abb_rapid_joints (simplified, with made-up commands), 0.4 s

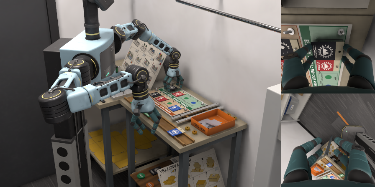R joints 92 88 -81 137 90 -90 -131, 364 -298 288, 17 0 -98, -98 0 -17, 30, tips 19 -23 131, 19 23 131, -19 23 131, -19 -23 131. L joints 48 86 -89 64 -72 52 17, 312 646 25, 0 0 -100, 71 70 0, 75, tips 19 44 131, 19 -47 131, -19 -46 131, -19 45 131. Torso joints 833. Base. Camera 636 -1456 1018, -22 87 -44, 97 24 -2
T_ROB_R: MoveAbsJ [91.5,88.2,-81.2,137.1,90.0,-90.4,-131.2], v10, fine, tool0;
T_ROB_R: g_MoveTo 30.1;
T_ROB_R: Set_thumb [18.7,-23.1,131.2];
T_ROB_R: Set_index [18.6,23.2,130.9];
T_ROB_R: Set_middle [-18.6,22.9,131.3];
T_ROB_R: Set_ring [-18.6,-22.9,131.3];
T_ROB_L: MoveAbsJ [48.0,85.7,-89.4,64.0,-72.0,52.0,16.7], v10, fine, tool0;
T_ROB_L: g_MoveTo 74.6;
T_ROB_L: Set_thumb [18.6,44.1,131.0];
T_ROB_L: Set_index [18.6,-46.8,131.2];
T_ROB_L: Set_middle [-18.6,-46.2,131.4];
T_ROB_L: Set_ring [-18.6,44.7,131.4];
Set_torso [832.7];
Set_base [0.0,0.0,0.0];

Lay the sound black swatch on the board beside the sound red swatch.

T_ROB_R: MoveAbsJ [91.5,88.2,-81.2,137.1,90.1,-90.4,-131.3], v10, fine, tool0;
T_ROB_R: g_MoveTo 30.4;
T_ROB_R: Set_thumb [18.7,-23.0,131.1];
T_ROB_R: Set_index [18.6,23.9,131.5];
T_ROB_R: Set_middle [-18.6,22.9,131.2];
T_ROB_R: Set_ring [-18.6,-23.5,130.6];
T_ROB_L: MoveAbsJ [47.3,84.0,-89.7,61.6,-70.8,51.4,15.9], v30, fine, tool0;
T_ROB_L: g_MoveTo 59.7;
T_ROB_L: Set_thumb [18.6,32.4,130.9];
T_ROB_L: Set_index [18.6,-28.6,131.1];
T_ROB_L: Set_middle [-18.6,-28.2,131.2];
T_ROB_L: Set_ring [-18.6,27.7,131.0];
Set_base [0.2,0.2,0.0];
